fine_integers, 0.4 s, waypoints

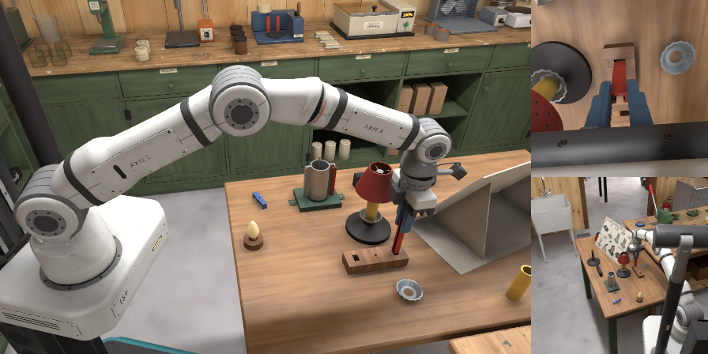R 733 239 125, 0 1 -100, 38 -93 -1, 16. Base. Camera 571 -443 735, -18 78 -60, 98 22 -1
73259,23880,12518,-30780,-5993,-38,1606,0,0,0

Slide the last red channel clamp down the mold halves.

68132,22946,19974,-29047,-11726,-2802,806,8,1,5
